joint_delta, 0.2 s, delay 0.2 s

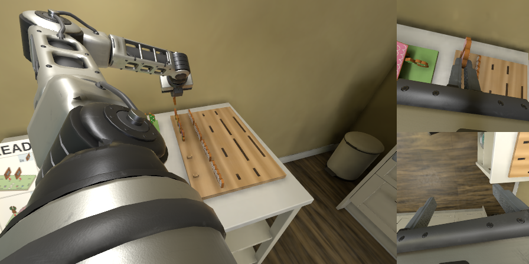R joints 115 5 -89 81 114 -97 77, 401 46 348, 0 0 -100, 0 100 0, 110. L joints 49 109 -71 98 54 -61 -90, 281 718 188, 11 66 -74, 99 -17 0, 7. Torso joints 405. Base. Head 64 39. Camera 77 77 520, 34 70 -63, 90 -44 0

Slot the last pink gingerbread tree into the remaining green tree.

R501500500500500500500500 L506667413598526607495493 B500500500
